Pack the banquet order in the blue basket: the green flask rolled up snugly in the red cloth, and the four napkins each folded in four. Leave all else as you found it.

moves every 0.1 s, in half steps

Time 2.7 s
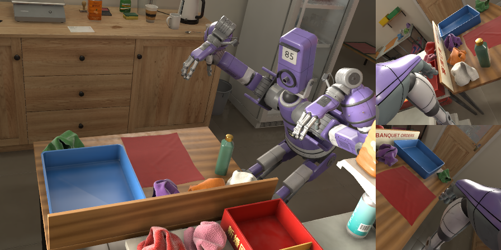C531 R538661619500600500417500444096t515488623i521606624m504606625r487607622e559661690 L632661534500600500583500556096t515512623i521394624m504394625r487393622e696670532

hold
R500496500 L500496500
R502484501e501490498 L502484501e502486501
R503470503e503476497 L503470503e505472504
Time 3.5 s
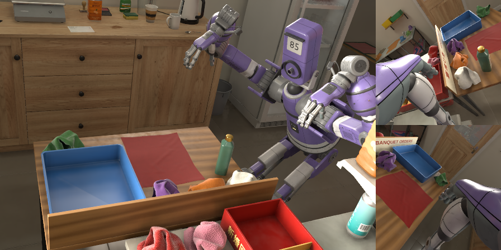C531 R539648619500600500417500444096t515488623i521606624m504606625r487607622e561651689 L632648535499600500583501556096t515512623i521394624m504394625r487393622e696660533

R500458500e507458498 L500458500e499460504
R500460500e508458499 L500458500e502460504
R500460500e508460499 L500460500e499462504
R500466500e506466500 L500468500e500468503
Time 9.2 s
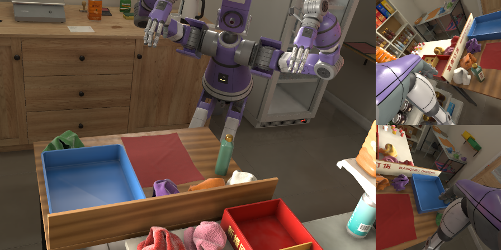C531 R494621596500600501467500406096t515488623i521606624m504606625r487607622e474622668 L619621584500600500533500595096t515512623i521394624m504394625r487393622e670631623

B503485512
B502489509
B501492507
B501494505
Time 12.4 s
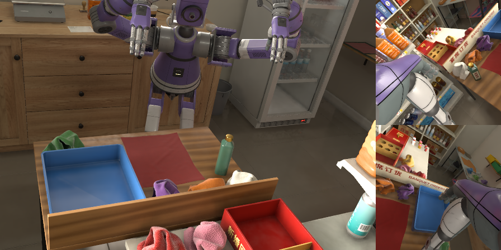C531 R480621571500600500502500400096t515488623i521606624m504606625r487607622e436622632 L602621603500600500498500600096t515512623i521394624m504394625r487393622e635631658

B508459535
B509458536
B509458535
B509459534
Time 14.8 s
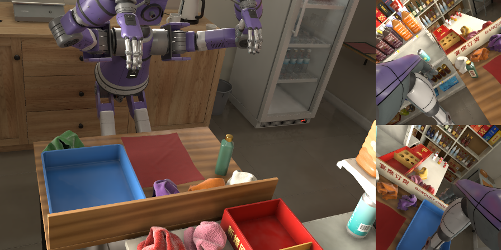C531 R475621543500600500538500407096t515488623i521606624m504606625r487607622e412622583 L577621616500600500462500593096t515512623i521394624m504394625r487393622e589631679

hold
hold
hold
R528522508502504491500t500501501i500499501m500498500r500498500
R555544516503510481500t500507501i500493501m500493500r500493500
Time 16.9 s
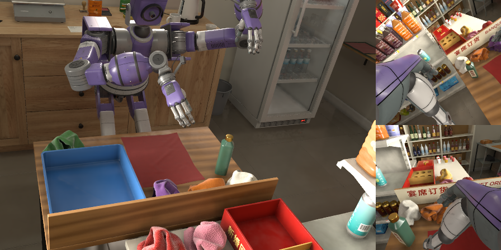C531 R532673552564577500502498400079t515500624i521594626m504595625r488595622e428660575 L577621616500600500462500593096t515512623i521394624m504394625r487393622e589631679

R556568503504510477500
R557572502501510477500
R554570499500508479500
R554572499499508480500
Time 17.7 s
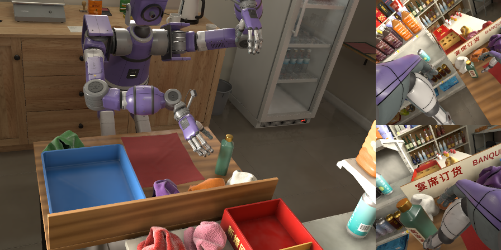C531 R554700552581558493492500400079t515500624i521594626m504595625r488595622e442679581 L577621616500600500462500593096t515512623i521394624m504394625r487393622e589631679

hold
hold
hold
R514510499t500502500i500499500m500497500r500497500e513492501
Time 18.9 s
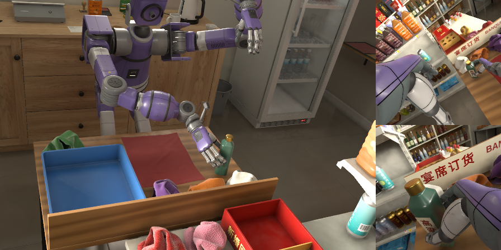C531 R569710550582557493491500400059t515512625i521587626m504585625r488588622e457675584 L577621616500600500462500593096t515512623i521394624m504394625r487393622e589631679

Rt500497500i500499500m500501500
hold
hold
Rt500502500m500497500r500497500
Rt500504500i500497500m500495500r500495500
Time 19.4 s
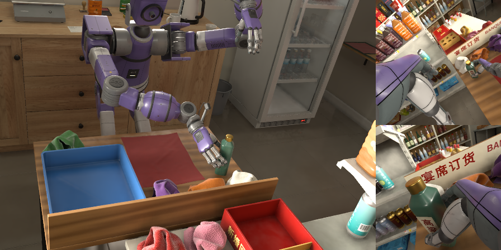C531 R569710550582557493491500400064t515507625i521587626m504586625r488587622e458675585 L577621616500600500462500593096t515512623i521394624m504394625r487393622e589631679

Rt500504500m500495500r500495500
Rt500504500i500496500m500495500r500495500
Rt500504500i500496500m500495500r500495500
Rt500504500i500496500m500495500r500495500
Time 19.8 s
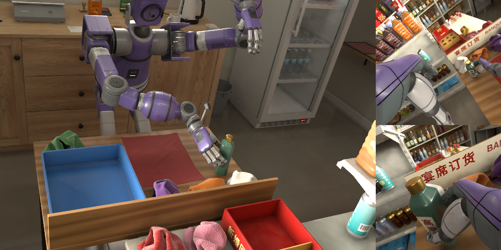C531 R569710550582557493491500400053t515512625i521582626m504580625r488581622e458675585 L577621616500600500462500593096t515512623i521394624m504394625r487393622e589631679

Rt500504500i500496500m500495500r500495500
Rt500504500i500495500m500498500r500495500
Rt500504500i500495500m500501500r500495500
Rt500499500i500494500m500501500r500495500
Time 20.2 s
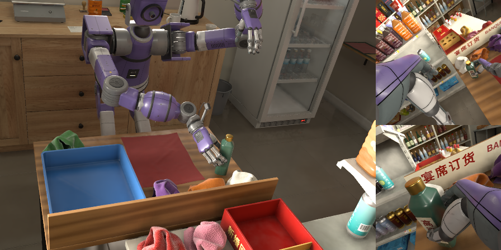C531 R569710550582557493491500400046t515516625i521577626m504577626r488575622e458675585 L577621616500600500462500593096t515512623i521394624m504394625r487393622e589631679

Ri500497500r500499500
Rt501517497i500491498m500494499r500498499
Rt502535491i500484496m500490497r500496499
Rt504545484i499477493m500487496r500494499
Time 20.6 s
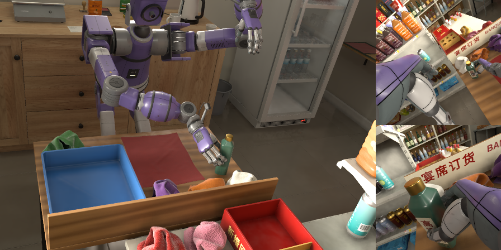C531 R569710550582557493491500400042t515517624i521575625m504575625r488573621e458675585 L577621616500600500462500593096t515512623i521394624m504394625r487393622e589631679

Ri499476493
Rt504544483i499474492m500487496
Rr501493499
R500500500
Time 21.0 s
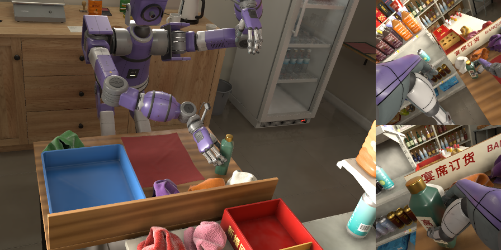C531 R569710550582557493491500400041t516518624i520575625m504575625r487573622e458675585 L577621616500600500462500593096t515512623i521394624m504394625r487393622e589631679

hold
R500494500
R493468502500498503500
R486438504501496508500
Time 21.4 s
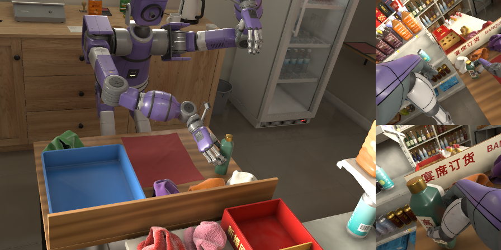C531 R569710550581558493491500400041t516518624i519575625m503575625r487572622e457674584 L577621616500600500462500593096t515512623i521394624m504394625r487393622e589631679

R478436507501494514500
R474458509500494518500t502543483
R468478507499492523500
R465484510498490527500
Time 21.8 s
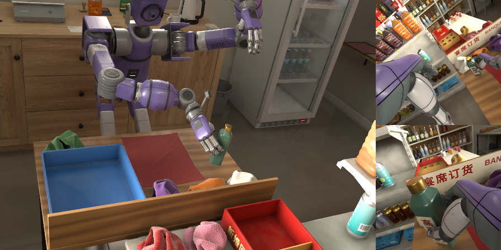C531 R563700552573568496496499400041t516518624i519575625m503575625r487573622e454664581 L577621616500600500462500593096t515512623i521394624m504394625r487393622e589631679

R460488510499490528500
R458488511499490528500
R451490511498492530500
R450492512498492530500
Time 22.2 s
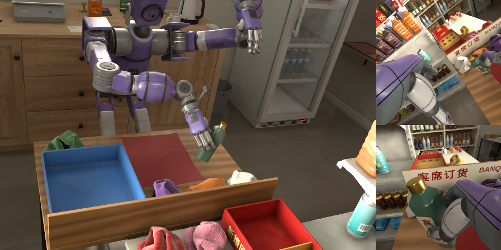C531 R554698554558581500503498400041t516518624i519575625m503575625r487573622e449657579 L577621616500600500462500593096t515512623i521394624m504394625r487393622e589631679

R450492512499490528500
R450492512499490528500
R450494512498490530500
R450494512498490530500
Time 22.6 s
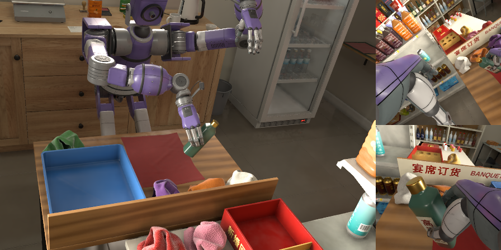C531 R543698557540592502510498401041t516518624i519575625m503575625r487573622e445651577 L577621616500600500462500593096t515512623i521394624m504394625r487393622e589631679

R454494510499490528500
R455496509499492528500
R462496510498492530500t501543483
R465498510496492529500
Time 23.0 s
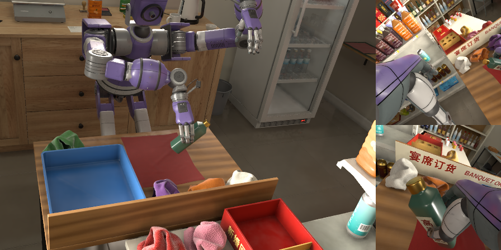C531 R532698559520598503516499401041t515518624i520575625m503575625r487573622e443646577 L577621616500600500462500593096t515512623i521394624m504394625r487393622e589631679

R468500509495492527500
R468504509492492528500
R468508509492492528500
R471512509492494528500
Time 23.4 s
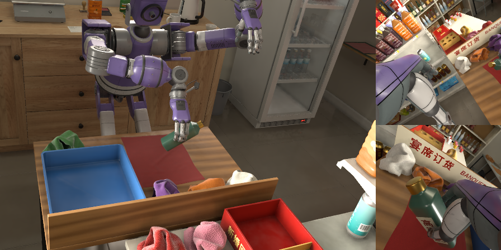C531 R525699561500600498522498403041t515518624i520575625m503575625r487573622e444642578 L577621616500600500462500593096t515512623i521394624m504394625r487393622e589631679

R469516508492494530500
R471520509492494530500
R471524509492492528500
R474526509492492528500
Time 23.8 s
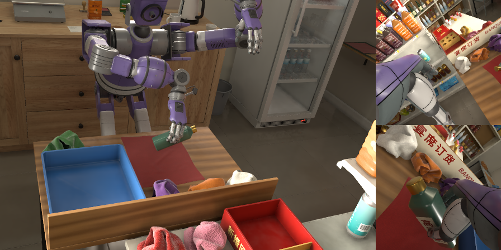C531 R518704562480598492527498404041t515518624i520575625m503575625r487573622e447641579 L577621616500600500462500593096t515512623i521394624m504394625r487393622e589631679

R473528506494494529500
R475530507494494529500
R475534507491492529500
R478536507491492529500
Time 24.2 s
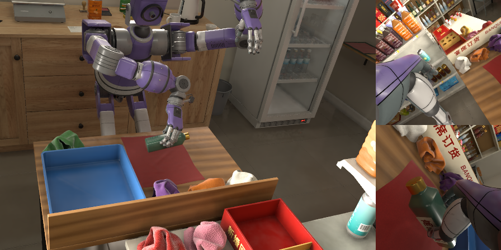C531 R512710563461591486532499405041t515518624i520575625m503575625r487573622e451642580 L577621616500600500462500593096t515512623i521394624m504394625r487393622e589631679

R478538507492494528500
R482534506493494526500
R488522505496496517500
R496506502
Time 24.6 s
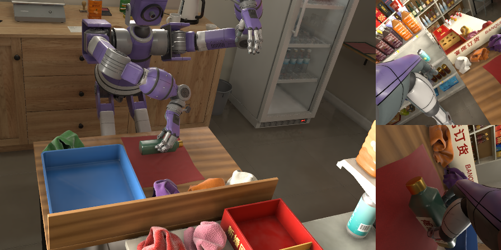C531 R508717564447582479536500407041t515518624i520575625m503575625r487573622e457645582 L577621616500600500462500593096t515512623i521394624m504394625r487393622e589631679

hold
hold
R500504500
R498512499
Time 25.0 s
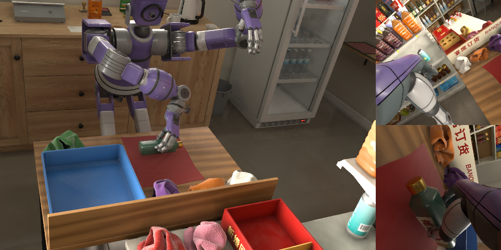C531 R507718564447582480536500407041t515518624i520575625m503575625r487573622e457645582 L577621616500600500462500593096t515512623i521394624m504394625r487393622e589631679

R498516499
R498516499t500543484i501474493m501487497r500492498
R500514500
R500514500
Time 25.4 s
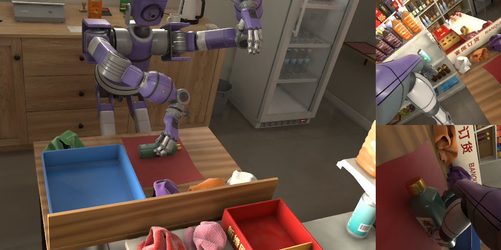C531 R507721563447582480536500407041t515518624i521574626m504575625r487573622e457648582 L577621616500600500462500593096t515512623i521394624m504394625r487393622e589631679

R500508500
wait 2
R499500502t500534490i499481495m501490497r501494499
Rt500512498i500493499m500497499r500498500
Rt500499500i500501500m500501500r500501500
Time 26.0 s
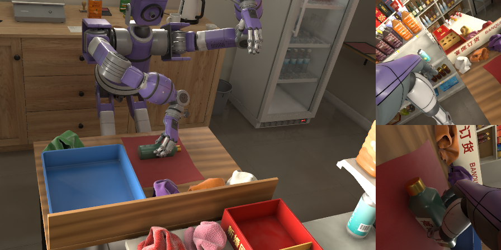C531 R507722563447582479536500407043t515517625i521575626m504575625r487573622e457648582 L577621616500600500462500593096t515512623i521394624m504394625r487393622e589631679

Rt500499500r500501500
Rt500499500i500502500m500502500r500502500
Rt499499500i500502500m500502500r500503500
Rt499495499i500505500m500506500r500505500
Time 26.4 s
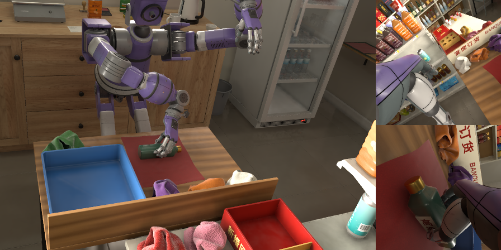C531 R507722564447582479536500407048t515514625i522578626m504578626r487576622e457648582 L577621616500600500462500593096t515512623i521394624m504394625r487393622e589631679

Rt500491500i500509500m500510500r500510500
Rt500489500i500513500m500513500r500513500
Rt500493500i500508500m500508500
Rt500497500m500502500
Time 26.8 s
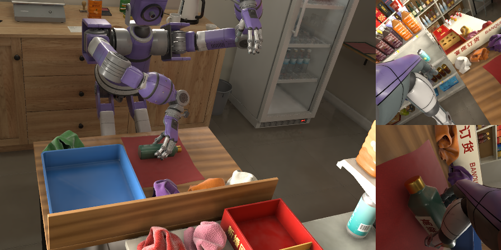C531 R507722564447582479536500407071t515504624i522590626m504590626r487589622e457648582 L577621616500600500462500593096t515512623i521394624m504394625r487393622e589631679

hold
hold
hold
R504466501502498494500
R506436502505498488500t500501500
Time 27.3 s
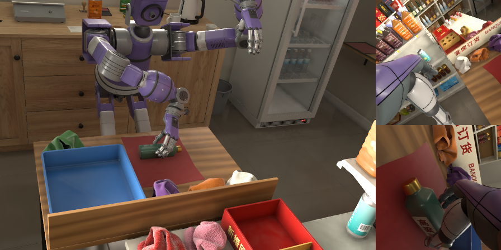C531 R508718564449584480537500407071t515504625i522590626m504589626r487590622e456647581 L577621616500600500462500593096t515512623i521394624m504394625r487393622e589631679

R502430501506498484500
R493442502509496481500
R479454506511494475500
R463460513512494474500
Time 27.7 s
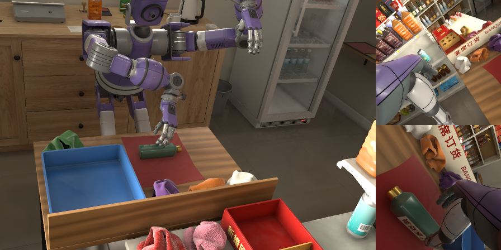C531 R505707565463592484540500408070t515504624i522590626m504589626r487590622e445639579 L577621616500600500462500593096t515512623i521394624m504394625r487393622e589631679

R443466520514494472500
R430470526514494472500
R413480530514494472500
R409486532512494474500
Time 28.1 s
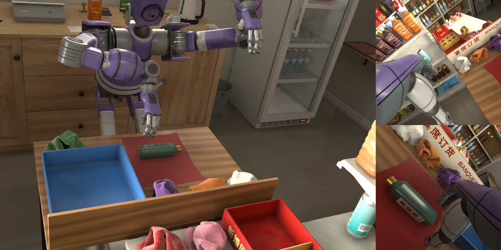C531 R491702571483598491544500410070t515504624i522590626m504589626r487590622e420637577 L577621616500600500462500593096t515512623i521394624m504394625r487393622e589631679

R441494523509496484500e409502514
R475498510
hold
hold
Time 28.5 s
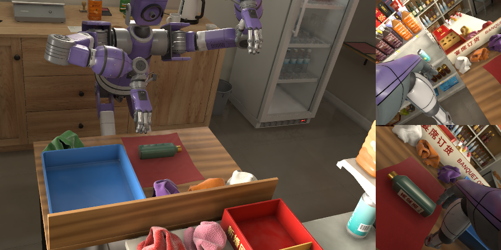C531 R486701573488599494546500411070t515504624i522590626m504589626r487590622e408638579 L577621616500600500462500593096t515512623i521394624m504394625r487393622e589631679

hold
hold
hold
R500500497
hold
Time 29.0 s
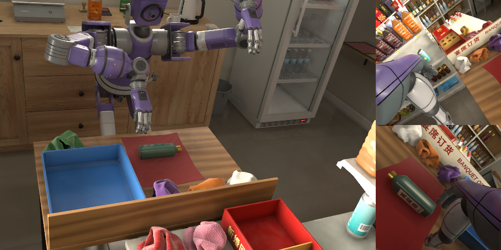C531 R486701573488599494546500411070t515504624i522590626m504589626r487590622e408638579 L577621616500600500462500593096t515512623i521394624m504394625r487393622e589631679

hold
hold
R497502503501498498500t500505500i499496500m500494500r500495500 L480538483500502500500t500495501i500505501m500506500r500506500
R493504505501498496500t500511500i499491500m500489500r500490500 L459576465500504500500t500489501i500511501m500511500r500511500e509526514
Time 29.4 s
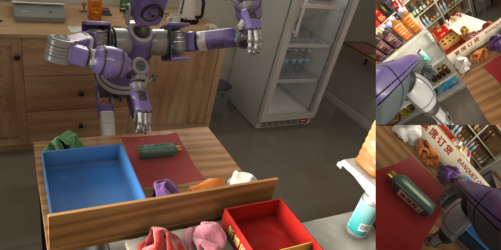C531 R486702573488599494546500411068t515505625i521589626m504588626r487589622e408638579 L576623615500600500463500593096t515511623i521396625m504395625r487395622e589632679

R492506506501496496500t500511500i500490500m500488500r500489500 L447596457500506500500t500489501i500512501m500512500r500512500e509528514
R492508506503496497500t500511500i500490500m500488500r500488500 L448592460500508500500t500488500i500512500m500512500r500512500e509530508
R492508506503496497500t500510500i500489500m500494500r500489500 L449592464t500488500i500511500m500512500r500512500e507530498
R492510506503496497500t500508500i500494500m500494500r500494500 L449590467500506503500t500488500i500511500m500512500r500512500
